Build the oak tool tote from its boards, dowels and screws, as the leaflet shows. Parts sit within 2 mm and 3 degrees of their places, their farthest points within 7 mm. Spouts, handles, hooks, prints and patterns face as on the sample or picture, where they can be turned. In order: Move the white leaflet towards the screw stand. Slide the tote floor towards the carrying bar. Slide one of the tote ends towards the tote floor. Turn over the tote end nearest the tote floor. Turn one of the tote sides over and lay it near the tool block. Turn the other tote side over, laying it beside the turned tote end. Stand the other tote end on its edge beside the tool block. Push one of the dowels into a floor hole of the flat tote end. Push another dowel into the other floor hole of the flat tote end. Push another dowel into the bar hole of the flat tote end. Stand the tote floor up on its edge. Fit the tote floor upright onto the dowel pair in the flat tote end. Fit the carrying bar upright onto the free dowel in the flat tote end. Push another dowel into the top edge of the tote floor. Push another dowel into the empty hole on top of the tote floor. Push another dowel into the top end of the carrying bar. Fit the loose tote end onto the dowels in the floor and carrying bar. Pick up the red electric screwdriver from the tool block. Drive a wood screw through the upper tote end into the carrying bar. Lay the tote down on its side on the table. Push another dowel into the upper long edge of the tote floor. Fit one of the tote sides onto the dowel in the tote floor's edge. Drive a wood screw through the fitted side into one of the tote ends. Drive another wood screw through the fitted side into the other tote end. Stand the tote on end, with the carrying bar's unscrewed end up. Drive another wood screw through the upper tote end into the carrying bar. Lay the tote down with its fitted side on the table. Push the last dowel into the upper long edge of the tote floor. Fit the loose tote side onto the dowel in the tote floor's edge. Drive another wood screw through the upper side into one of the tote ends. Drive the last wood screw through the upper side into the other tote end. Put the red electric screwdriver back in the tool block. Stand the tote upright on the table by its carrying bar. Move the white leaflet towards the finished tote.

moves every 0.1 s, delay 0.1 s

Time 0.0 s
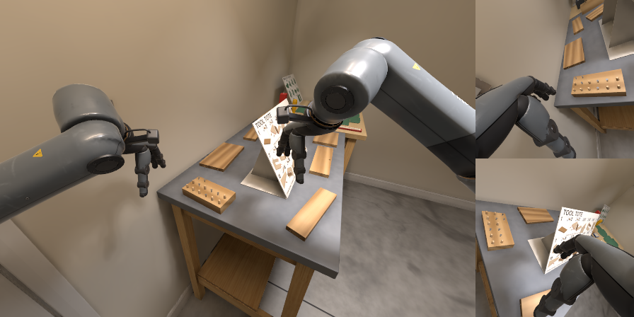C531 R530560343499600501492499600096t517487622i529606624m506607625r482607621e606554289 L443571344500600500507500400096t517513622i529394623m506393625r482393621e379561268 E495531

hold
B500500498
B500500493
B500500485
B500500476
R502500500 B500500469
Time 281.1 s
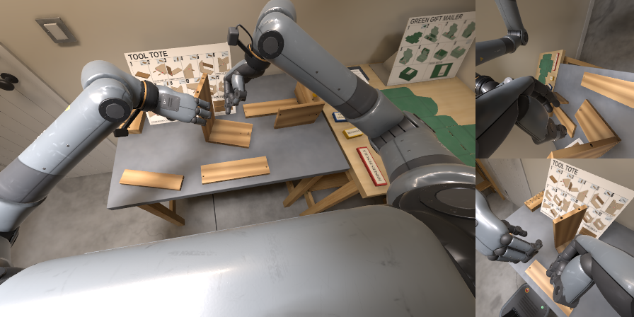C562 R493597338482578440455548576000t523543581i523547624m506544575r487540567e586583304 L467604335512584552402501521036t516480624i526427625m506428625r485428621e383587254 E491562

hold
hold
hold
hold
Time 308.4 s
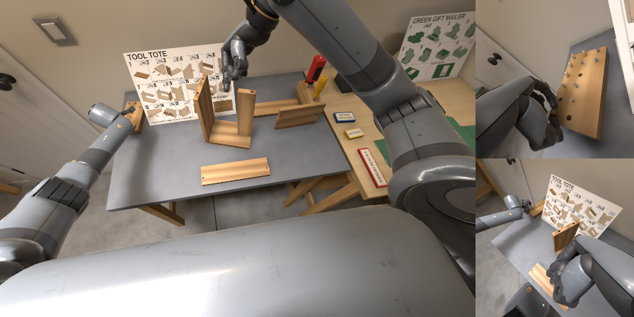C562 R493578337482578440455548575000t523543581i523547624m506544575r487540567e584573310 L367668375496600503573505431007t517470607i525437609m506456575r487460567e403596272 E491562

L500501500
L500502500
hold
Lt501501501
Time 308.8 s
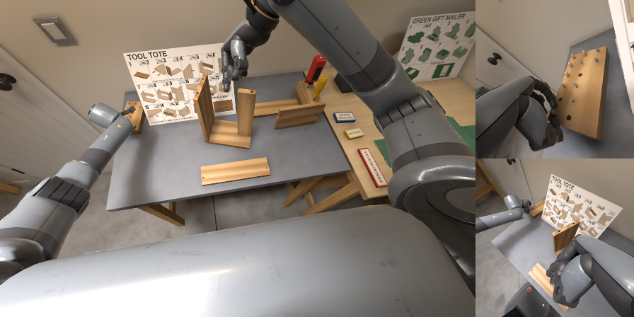C562 R493578338482578440455548575000t523543581i523547624m506544575r487540567e584573310 L367668376496600503573505431007t517470607i525437609m506456575r487460567e403596272 E491562

hold
hold
hold
L500502500
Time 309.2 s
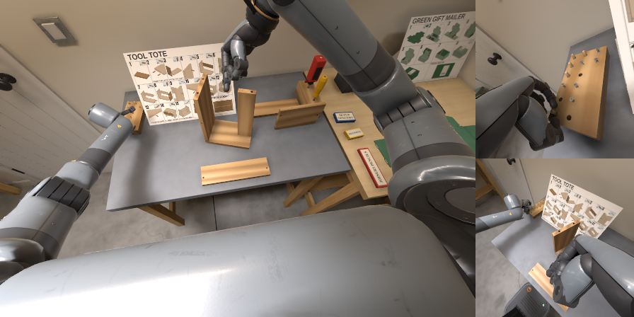C562 R493578338482578440455548575000t523543581i523547624m506544575r487540567e584573310 L367668376496600503573505431007t517470607i525437609m506456575r487460567e403596272 E491562

hold
L500501500
L500499500
hold
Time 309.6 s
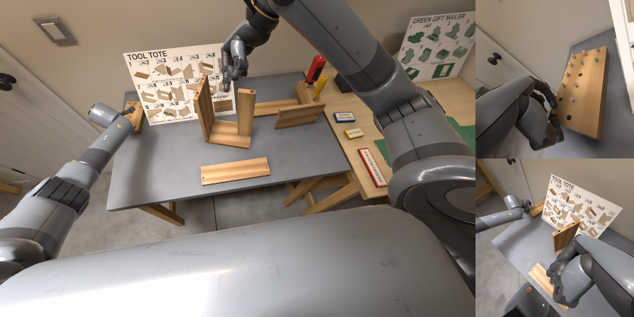C562 R493578338482578440455548575000t523543581i523547624m506544575r487540567e584573310 L367668376496600503573505431007t518470607i525437609m506456575r487460567e403596272 E491562

L499499500t500501501
L499500499
hold
Lt499500500
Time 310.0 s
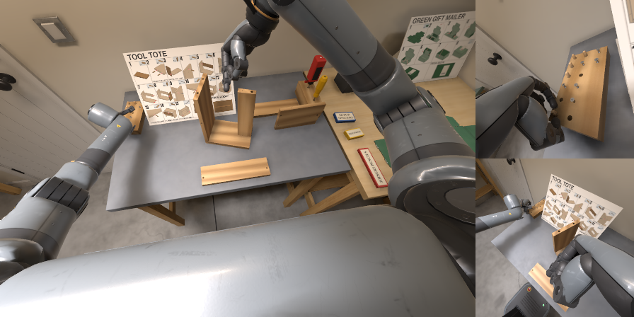C562 R493578337482578439455548575000t523543581i523547624m506544575r487540567e584573310 L367668375496600503573505431008t518471608i525437609m506456575r487460567e403596272 E491562

hold
hold
L500500500t500497500i500504500
Lt500495500i499505500
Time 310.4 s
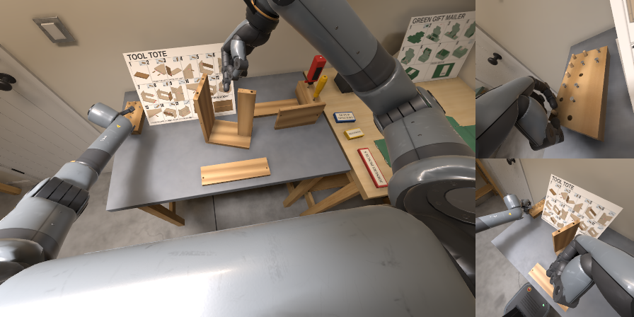C562 R493578337482578439455548575000t523543581i523547624m506544575r487540567e584573310 L367668375496600503573505431008t517471608i525437609m506456575r487460567e403596271 E491562

Li499506500
Lt500497500i499506500
Lt500498500i499506500
Lt500497499i499506499
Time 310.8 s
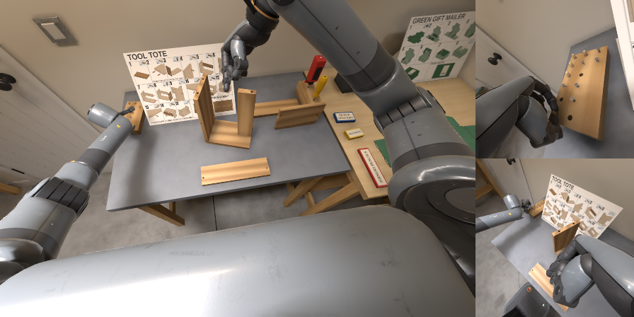C562 R493578337482578439455548575000t523543581i523547624m506544575r487540567e584573310 L367668375496600503573505431000t517466608i525444610m506456575r487460567e403596271 E491562

Lt500500499i500503498
Lt501496497i500505496m500500498r500500498
Lt502493496i500507494m500500497r500500497
Lt502492496i500508494m500500497r500500497
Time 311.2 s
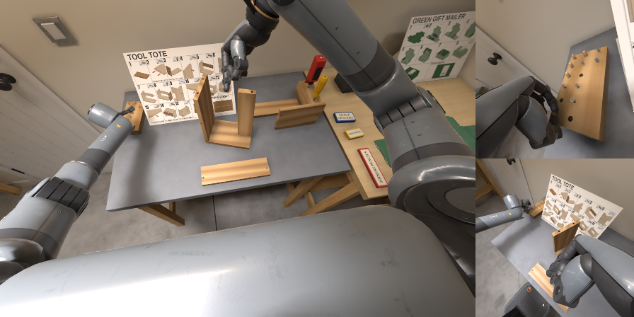C563 R493578337482578439455548575000t523543581i523547624m506544575r487540567e584573310 L367668375496600503573505431000t517465607i525447609m506456574r487460566e403596271 E491562

Lt501493498i499508496m500500497r500500497
Lt501496499i500505497m500500497r500500497
Lt501497500i500504498m500500497r500500497
Lt501497499m500500497r500500497
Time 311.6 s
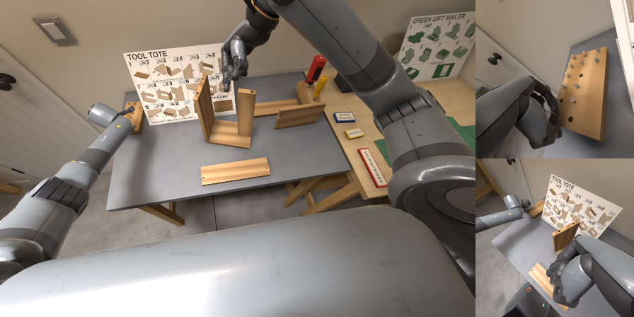C562 R493578337482578439455548575000t523543581i523547624m506544575r487540567e584573310 L367668375496600503573505431000t517465607i524447609m506456570r487460562e403596272 E491562

Lm500500497r500500497
L500499500m500500497r500499498
L500497500
L500494500
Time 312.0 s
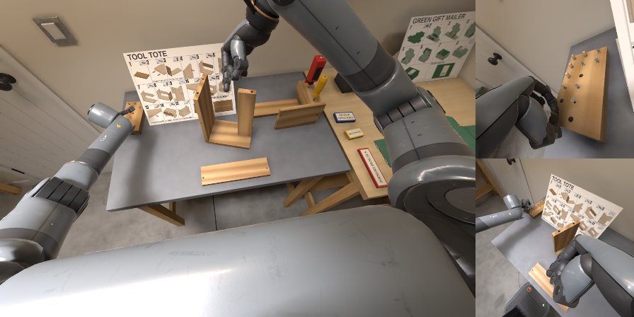C563 R493578337482578439455548575000t523543581i523547624m506544575r487540567e584573310 L367667375496600503573505431000t517465607i524447609m506456566r487459558e403596271 E491562

L500490499m500499499r500499499
L500487499
L499485500
L500486500
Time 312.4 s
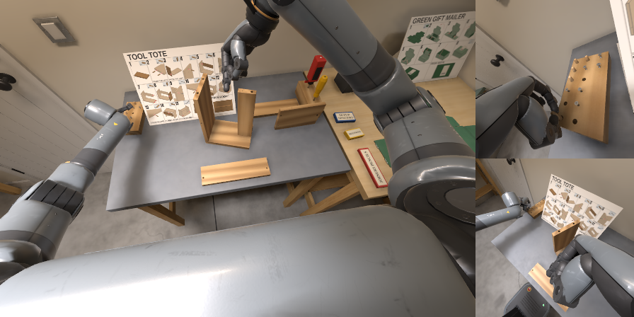C562 R493578337482578439455548575000t523543581i523547624m506544575r487540567e584573310 L367663375496600503573505431000t517465607i524447609m506455565r487458558e401596270 E491562

L500492500
hold
hold
hold
L507489500500502500500
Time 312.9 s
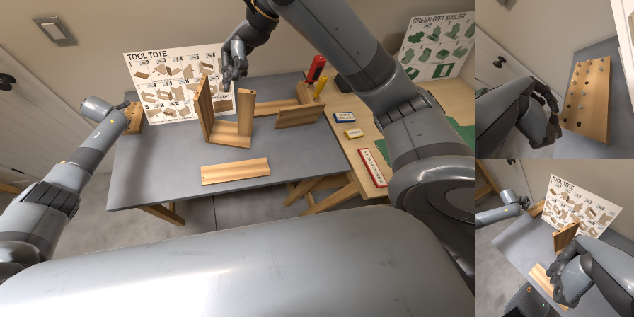C563 R493578337482578439455548575000t523543581i523547624m506544575r487540567e584573310 L367660375496600503573505431000t517465607i524447609m506455565r487458557e400595269 E491562

L515478500500505500500
L525475498500509500500
L533477497500511499500t501496499i499505497m500500499e488499485
L537479497500513499500t501495498i499506496r500499499e489498487
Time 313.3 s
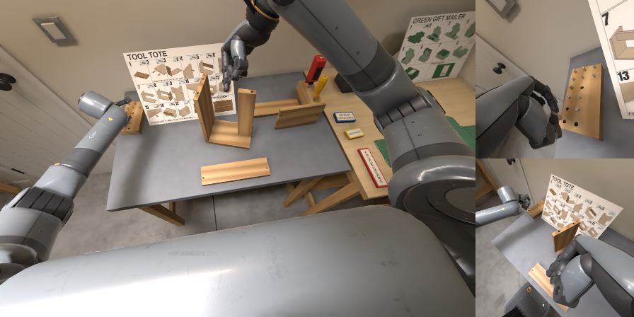C563 R493578337482577439455548575000t523543581i523547624m506544575r487540567e584573310 L373653375496600503567505426000t517465607i524447609m506455565r487458557e397595265 E491562

L537479498500513500500t502494498i500507496e491498490
L538479498500513500500t502493497i499508495
L538478498500513499500t502492497i499509495
L538479498500514499500i499509494
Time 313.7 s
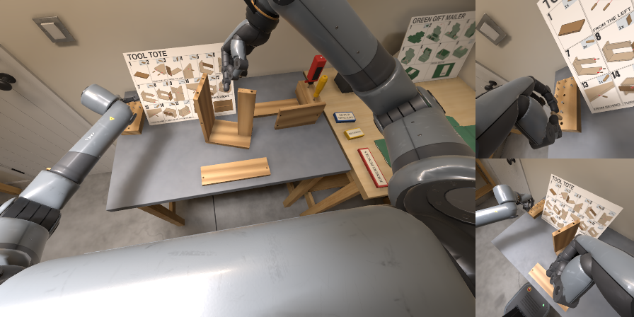C562 R493577337482577439455548575000t523543581i523547624m506544575r487540567e584573310 L389644374497600504552505415000t517465607i524447609m506455564r486457557e393594260 E491562

L538479498499513500500
L538479498499513500500t502493497i499508495
L538478498500513499500t502496499i500505497m500500499
L537479498500513499500t502497499i500504497
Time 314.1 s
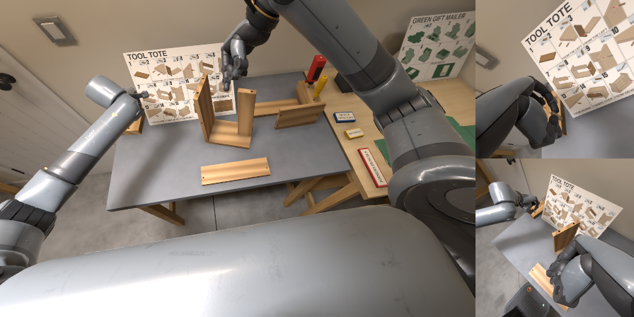C562 R493577338482578439455548575000t523543581i523547624m506544575r487540567e584573310 L405634372498600505535505406000t517465607i524447609m506455564r486457557e392593260 E491562

L537479498500513499500m500500501e498494506
L538479498500513499500m500500501
L537478498500513500500t501496499i500505497
L538478498500514500500
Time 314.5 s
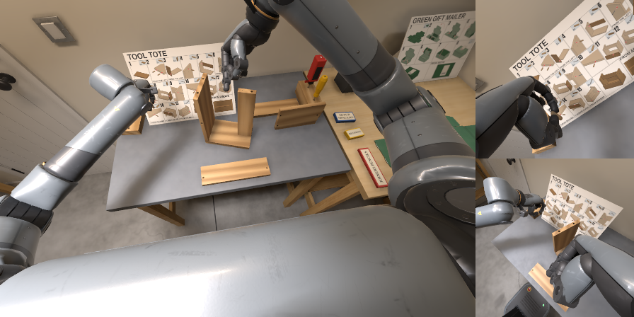C562 R493577337482578439455548575000t523543581i523547624m506544575r487540567e584573310 L421625371499600505516505401000t517465607i524447609m506455564r486457557e391592261 E491562

L538478498500514499500
L538479497499513499500m500500499
L538478498500513500500
L538478498500513500500
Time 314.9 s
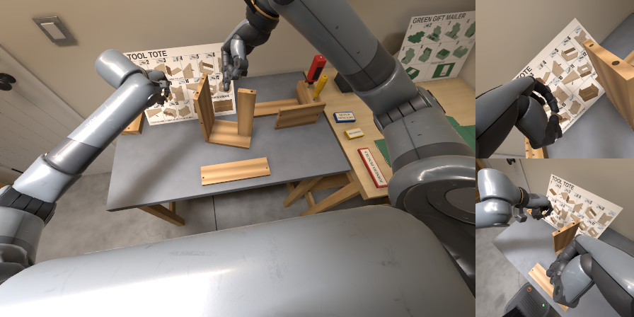C562 R493577337482578439455548575000t523543581i523547624m506544575r487540567e584573310 L437616370501600505496505400000t517465607i524447609m506455564r486457557e392590266 E491562

L537478498500513500500
L538478497500513499500
L537479497500513499500
L532481498500511500500e507490516
